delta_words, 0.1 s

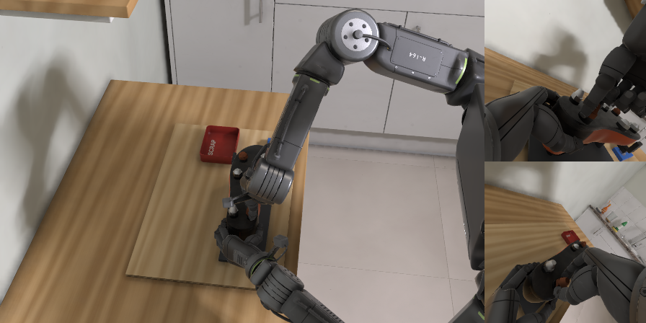R 15 964 885, 0 100 0, -22 0 98, 7, tips 13 25 104, 13 54 105, 5 36 62, -8 34 56, -18 33 50. L -1 1011 883, 14 26 96, 99 0 -15, 59, tips 13 -4 105, 18 -77 106, 3 -76 106, -10 -74 102, -23 -73 92. Base. Camera 1118, 0 68 73, 100 0 0

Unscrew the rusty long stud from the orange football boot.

R right 0 ccw 26 close 7t501517494i502483494m500500498r500500498l501500498 L right 0 tipaway 0 close 15t501469495i499516499m500509499r500505500l500499499 B500500500
